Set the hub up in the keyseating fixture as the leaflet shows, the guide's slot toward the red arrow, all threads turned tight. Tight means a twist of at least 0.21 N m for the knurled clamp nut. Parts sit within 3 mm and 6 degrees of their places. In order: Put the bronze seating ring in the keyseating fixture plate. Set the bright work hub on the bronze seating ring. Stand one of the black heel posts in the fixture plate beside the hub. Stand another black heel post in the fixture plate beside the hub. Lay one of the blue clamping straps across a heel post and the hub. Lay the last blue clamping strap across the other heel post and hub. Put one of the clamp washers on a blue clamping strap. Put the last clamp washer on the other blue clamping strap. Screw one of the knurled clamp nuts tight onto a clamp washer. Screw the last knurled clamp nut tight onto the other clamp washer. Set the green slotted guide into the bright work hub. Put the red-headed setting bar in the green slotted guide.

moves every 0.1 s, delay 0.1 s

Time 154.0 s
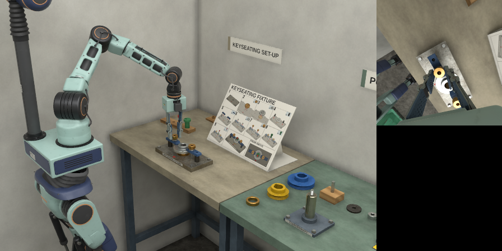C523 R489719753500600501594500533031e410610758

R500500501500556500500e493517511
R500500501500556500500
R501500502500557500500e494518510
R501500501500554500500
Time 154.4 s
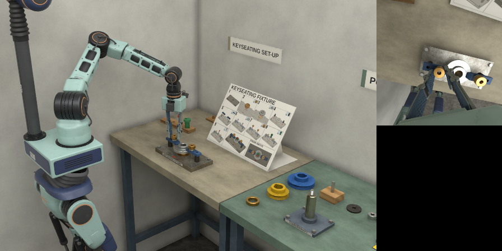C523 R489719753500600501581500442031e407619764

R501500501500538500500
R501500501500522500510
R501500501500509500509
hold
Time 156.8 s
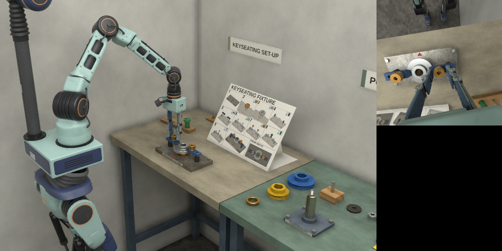C523 R489719753500600500422500563040e419596743

R499500500500443500500
R500499500501447500500e509492485
R500500500501467500500
R500500500500488500500
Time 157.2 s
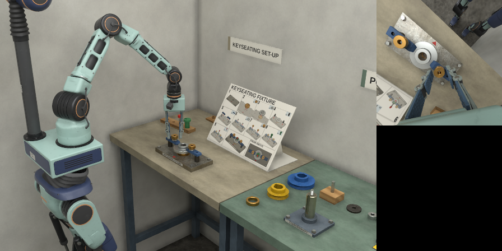C523 R489719753500600501401500486040e424592736

hold
R500500500
R500500500500501500487
hold
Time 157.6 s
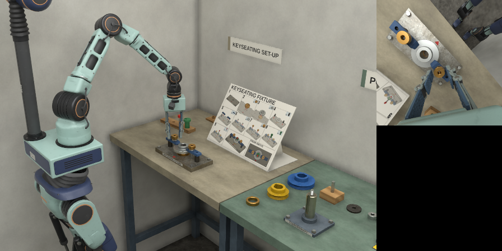C523 R489719753500600501401500484040e424592736

hold
hold
R500500500500504500500
R500500500500523500495
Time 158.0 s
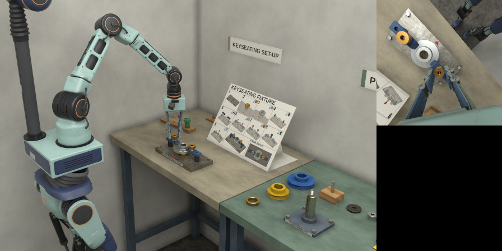C523 R489719753500600500401500485031e424592736

R500501500500544500500
R500501500500554500500
R500501500500556500500e487510519
R500501500500556500500
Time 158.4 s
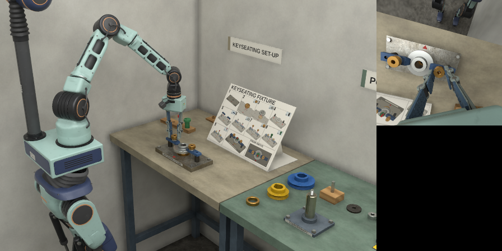C523 R489719753500600501413500549031e421594740

R500501500499556500500
R499501500499556500500
R499501500500556500500e487515518
R499500500500555500500
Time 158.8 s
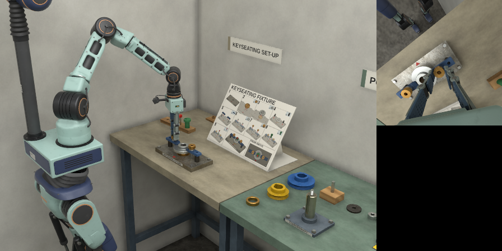C523 R489719753501600500479500598031e416598747

R499500501500556500500
R499500501500556500500e490517517
R499500501500556500500
R499500501500556500500
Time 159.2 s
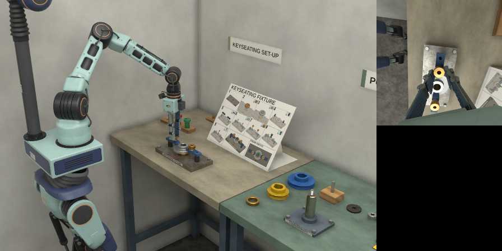C523 R489719753501600500567499574031e411607756

R500500501500556500500e492518514
R500500502500556500500
R500500502500556500500
R500500502500556500500e494518511
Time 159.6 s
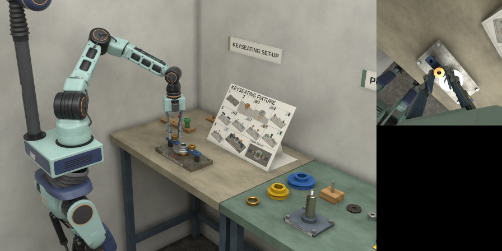C523 R489719753500600499600500510031e409613760

R500500502500556500500
R501500502500556499500e494518510
R501500502500553499500
R501500502500538499500
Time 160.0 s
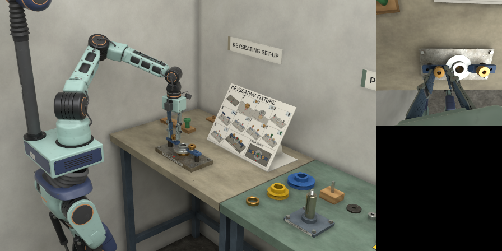C523 R489719753500600499567500426031e406622765

R501500501500522499510
R501500501500510499509
hold
R501500500500500500500
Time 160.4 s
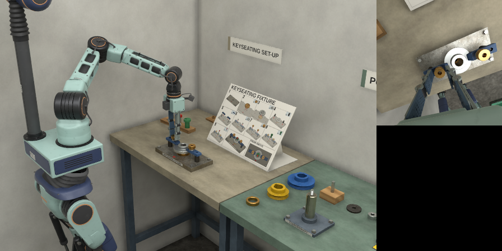C523 R489719753500600499550499414040e405623766

R500500499500496500500
R500501499500476500500e501496498
R500500500500454500500
R500500500500445500500e504485492
